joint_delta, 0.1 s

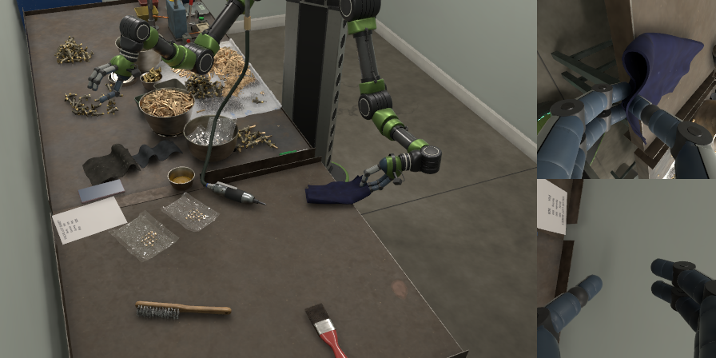R joints 14 52 83 0 -108 0, 827 -406 355, 89 -22 -39, 38 -9 92, 45, tips 0 -32 145, 12 31 146, -12 31 146. L joints 48 25 69 86 -111 92, 536 434 41, 32 -63 -71, 32 -63 71, 0, tips 0 8 145, 12 -4 147, -12 -5 148. Torso joints 511. Camera 2031 684 1286, -71 -29 -64, -40 92 2

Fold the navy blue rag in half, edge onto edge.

R500500500500500500501t500500500i500500500m500500500 L500502496500498499501t500479490i500517492m500518491
